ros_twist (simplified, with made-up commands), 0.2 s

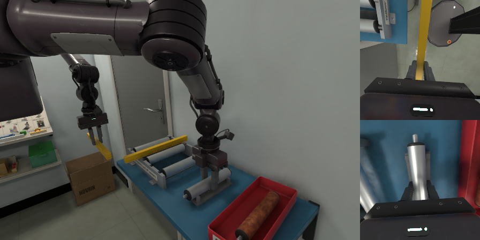R 481 -351 29, 0 0 -100, -13 -99 0, 33. L 322 129 106, 0 0 -100, -99 13 0, 18. Base. Camera 45 -689 423, 66 69 -30, 71 -70 -7

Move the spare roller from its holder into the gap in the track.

right_twist: {linear: {x: 0.002, y: 0.002, z: 0.100}, angular: {x: 0.00, y: 0.00, z: 0.00}}
right_gripper: {position: 0.000}
left_twist: {linear: {x: 0.000, y: 0.000, z: 0.000}, angular: {x: 0.00, y: 0.00, z: 0.00}}
left_gripper: {position: 0.000}
cmd_vel: {linear: {x: 0.000, y: 0.000}, angular: {z: 0.00}}
